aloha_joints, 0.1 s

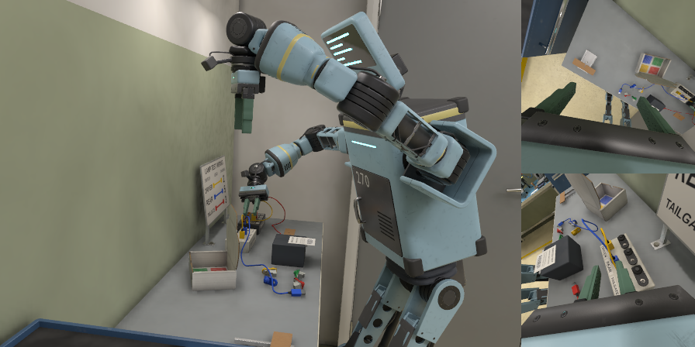R joints 95 87 -109 99 -30 48 -86, 397 -394 120, 26 75 -60, 87 -45 -19, 28. L joints 131 29 -83 65 -77 116 -140, 537 234 486, 0 0 -100, 0 -100 0, 110. Torso joints 479. Base. Camera 688 1216 542, -19 -97 -16, -98 19 5
[2.295, 0.505, -1.454, 1.127, -1.343, 2.024, -2.443, 1.00, 1.658, 1.516, -1.904, 1.719, -0.528, 0.833, -1.495, 0.25, 0.479, 0.000, 0.000, 0.000]

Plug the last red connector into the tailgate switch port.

[2.294, 0.505, -1.454, 1.127, -1.343, 2.024, -2.443, 1.00, 1.695, 1.563, -1.869, 1.780, -0.619, 0.877, -1.077, 0.25, 0.479, 0.000, 0.000, 0.000]
